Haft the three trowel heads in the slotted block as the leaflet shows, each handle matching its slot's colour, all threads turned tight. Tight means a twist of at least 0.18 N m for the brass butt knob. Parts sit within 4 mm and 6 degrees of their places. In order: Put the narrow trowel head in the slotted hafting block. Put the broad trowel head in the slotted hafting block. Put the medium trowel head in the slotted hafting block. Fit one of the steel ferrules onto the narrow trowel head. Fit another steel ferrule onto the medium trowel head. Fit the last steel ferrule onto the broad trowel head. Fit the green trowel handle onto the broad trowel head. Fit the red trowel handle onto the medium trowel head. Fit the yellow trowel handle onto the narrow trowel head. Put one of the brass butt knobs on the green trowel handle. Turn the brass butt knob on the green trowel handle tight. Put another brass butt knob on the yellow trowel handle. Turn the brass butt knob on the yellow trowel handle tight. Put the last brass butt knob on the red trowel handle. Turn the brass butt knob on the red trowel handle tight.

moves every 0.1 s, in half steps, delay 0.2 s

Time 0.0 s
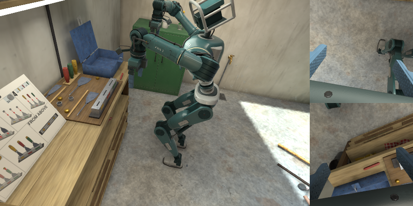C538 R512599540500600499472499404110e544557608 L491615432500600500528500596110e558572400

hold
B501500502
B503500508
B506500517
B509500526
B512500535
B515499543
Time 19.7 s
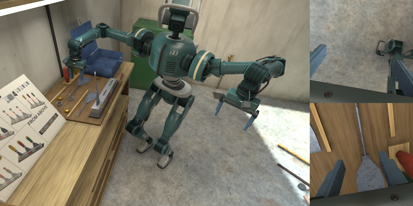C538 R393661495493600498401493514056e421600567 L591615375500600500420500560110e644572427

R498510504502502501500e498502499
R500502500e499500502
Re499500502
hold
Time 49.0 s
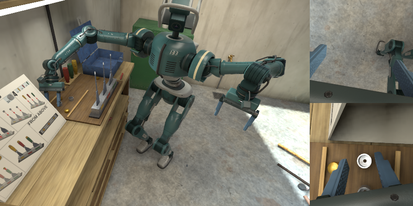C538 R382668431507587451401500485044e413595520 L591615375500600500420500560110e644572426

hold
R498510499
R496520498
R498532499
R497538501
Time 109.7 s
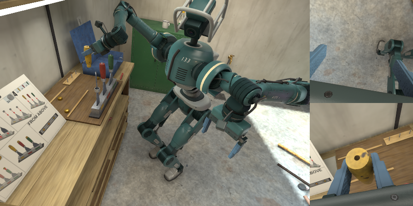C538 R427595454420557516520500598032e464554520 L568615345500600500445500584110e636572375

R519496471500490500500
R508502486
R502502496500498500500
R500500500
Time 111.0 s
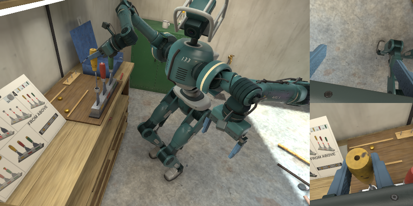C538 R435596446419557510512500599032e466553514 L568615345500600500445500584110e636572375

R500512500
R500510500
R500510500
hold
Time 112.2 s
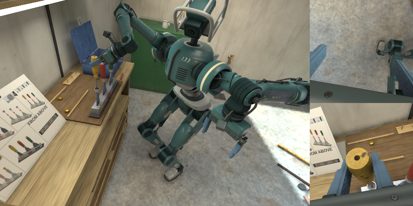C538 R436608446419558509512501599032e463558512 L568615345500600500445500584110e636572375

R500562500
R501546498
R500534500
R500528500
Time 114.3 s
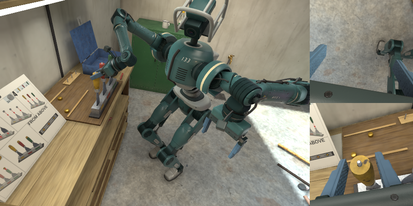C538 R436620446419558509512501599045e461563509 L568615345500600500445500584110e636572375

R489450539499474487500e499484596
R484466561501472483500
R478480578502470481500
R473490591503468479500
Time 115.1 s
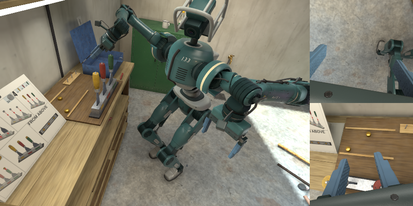C538 R429604468435574483476501597042e462566553 L568615345500600500445500584110e636572375

R472504606511468481500
R473504604513466482500
R472504606512466483500
R474510602514466484500
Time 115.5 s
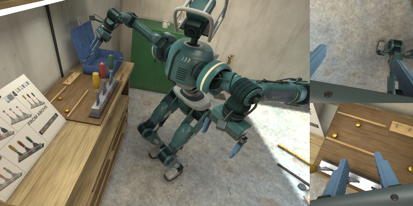C538 R423605493454584473451501587042e471583578 L568615345500600500445500584110e636572375

R476516597515466485500
R482530584515466485500
R486544570515466485500
R488560556517468486500
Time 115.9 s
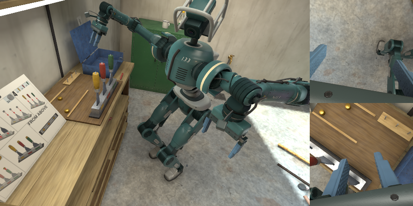C538 R418606511468590471433501575042e475590583 L568615345500600500445500584110e636572375

R491572544518468488500
R495584535517466490500
R497594527517466490500
R499604522519466491500
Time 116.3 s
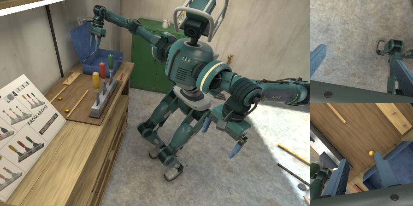C538 R416620525486596477416501554042e476594585 L568615345500600500445500584110e636572375

R500610515518466493500
R501612512520468494500
R500612509518470495500e484496482
R499606508517472497500e481498483
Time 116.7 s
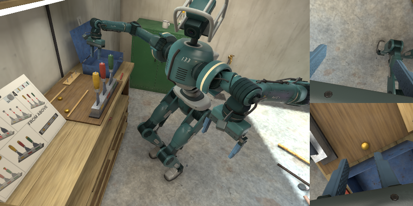C538 R415640529495599486406501534042e475596585 L568615345500600500445500584110e636572375

R499592508512478499500
R500572504509486500500
R501548503504492500500
R500524500
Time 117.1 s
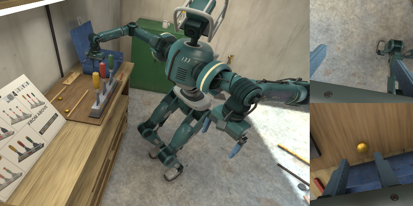C538 R415664531500600498401501514042e471596581 L568615345500600500445500584110e636572375

R499510502
hold
hold
hold
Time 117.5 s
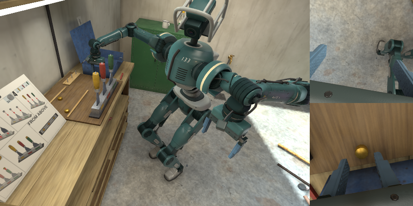C538 R415669531500600500401500512042e470596580 L568615345500600500445500584110e636572375

R501508498
R501520498
R500534500
R499542502
R500536500
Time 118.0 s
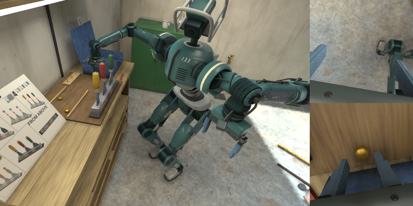C538 R416670531500600500401500512042e470597580 L568615345500600500445500584110e636572375

R500524500
R500512500
hold
hold
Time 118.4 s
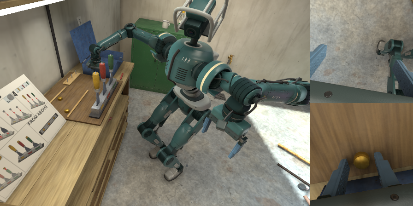C538 R415678531500600500401500512042e469598578 L568615345500600500445500584110e636572375

hold
R500498500500500500460
R500500500500500500460
R500500500500500500460
hold
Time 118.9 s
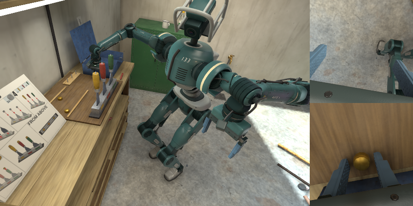C538 R415678531500600500401500512036e469598578 L568615345500600500445500584110e636572375

hold
hold
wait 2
R500486500
R500474500
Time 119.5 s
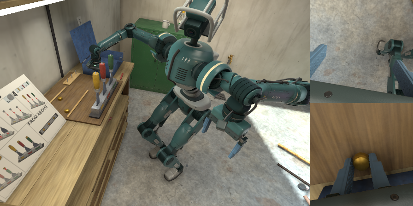C538 R415678531500600500401500512026e469598578 L568615345500600500445500584110e636572375

R501468498500498500500
R504466495500494500500
R509462491500484500500
R513458486500476500500
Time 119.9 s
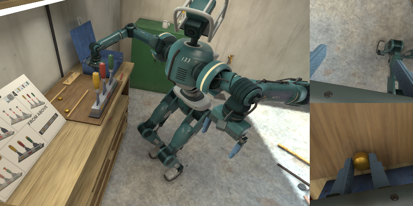C538 R416673531500600500401500511026e470597579 L568615345500600500445500584110e636572375

R519452482500468500500
R522446479500462500500
R523442478500460500500
R524442476501460498500
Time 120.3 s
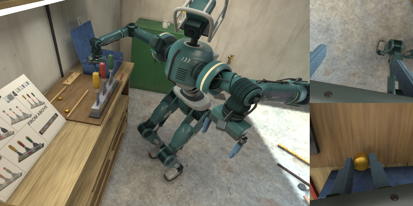C538 R419664528500600500400500492026e471597581 L568615345500600500445500584110e636572375

R524444476501460498500
R523444478500460500500
R523444478500460500500
R523444478500460500500
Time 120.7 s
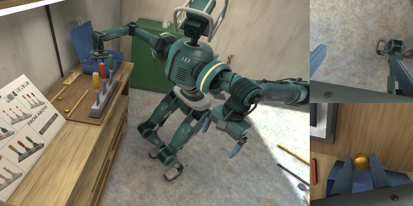C538 R424652523500600500407500463026e472595581 L568615345500600500445500584110e636572375

R523444478500460500500
R523444478501462498500
R523444478501462498500
R524444476500460500500
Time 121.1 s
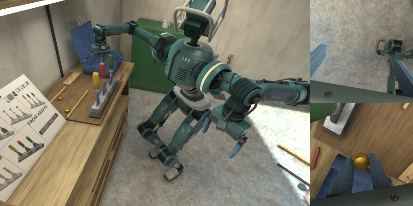C538 R429638518500600500424500435026e471593580 L568615345500600500445500584110e636572375

R523444478500460500500
R523444478500460500500
R521442477500460500500
R524444476501460498500
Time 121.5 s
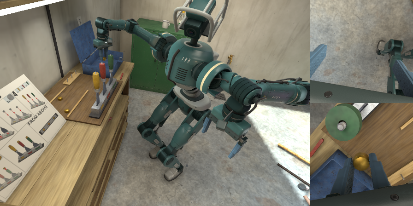C538 R434627513500600500445500416026e469589578 L568615345500600500445500584110e636572375

R524446476501460498500
R523448478500462500500e493470482
R520456480500466500500
R516466483500470500500
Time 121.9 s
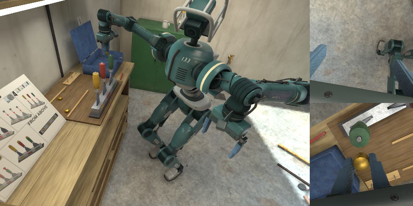C538 R439615508500600500472500404026e467584574 L568615345500600500445500584110e636572375

R512484488500480500500
R507498494500488500500
hold
R500502500
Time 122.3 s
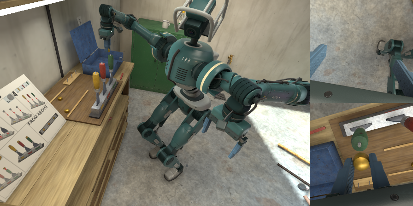C538 R442611505500600500487500401026e466582572 L568615345500600500445500584110e636572375

hold
hold
R510502498
R520504496
R522506495
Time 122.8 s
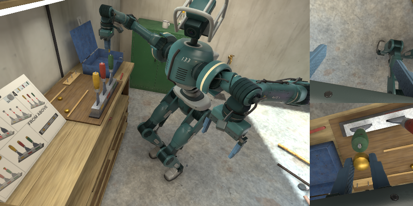C538 R442611505500600500488500401026e466582572 L568615345500600500445500584110e636572375

R519508497
R510510498
R503510499
R500510500
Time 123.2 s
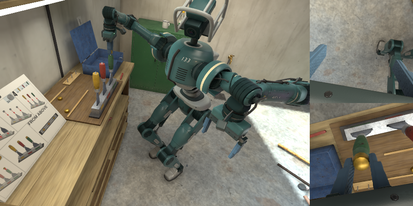C538 R446613504500600500488500401026e467582573 L568615345500600500445500584110e636572375

R500510500
R500510500
R500510500
hold
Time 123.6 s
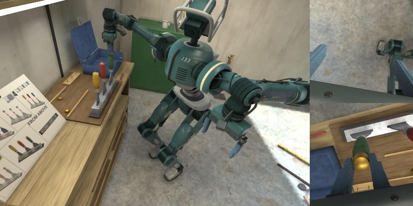C538 R446615504500600500488500401026e467583573 L568615345500600500445500584110e636572375

hold
hold
R500502500500522500500
R500502500500550500500
R500502500500580500500e504492502
